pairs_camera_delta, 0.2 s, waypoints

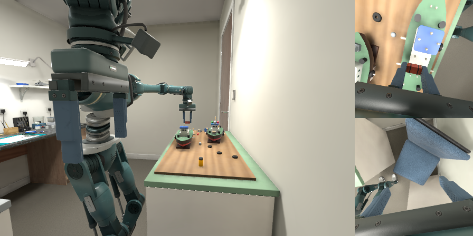R -116 33 250, 1 99 13, -13 13 -98, 110. L 69 23 1103, 1 99 12, -99 -1 13, 32. Base. Camera 330, 0 -99 -13

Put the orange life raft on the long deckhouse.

R: position x=+0 y=+0 z=+0 | L: position x=-15 y=+29 z=+20 rotation rx=+0.1 ry=+0.0 rz=+0.3 grip=-31 | base forward=+0 left=+0 turn_left=+0.0
